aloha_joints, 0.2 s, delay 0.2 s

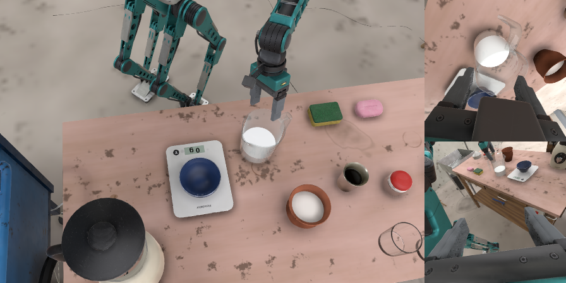R joints 53 40 -19 118 -64 85 -19, 356 -88 359, -9 89 -45, 99 5 -9, 94. L joints 57 112 -64 101 -90 67 -24, 308 626 186, 24 22 -94, 27 92 28, 71. Torso joints 167. Camera 837 778 1065, -37 -21 -90, -58 82 4
[0.993, 1.959, -1.118, 1.759, -1.577, 1.169, -0.422, 0.75, 0.924, 0.700, -0.327, 2.058, -1.122, 1.490, -0.329, 1.00, 0.167]

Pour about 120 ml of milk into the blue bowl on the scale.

[1.006, 2.083, -1.246, 1.735, -1.540, 1.039, -0.665, 0.75, 0.924, 0.700, -0.328, 2.058, -1.123, 1.490, -0.329, 1.00, 0.167]
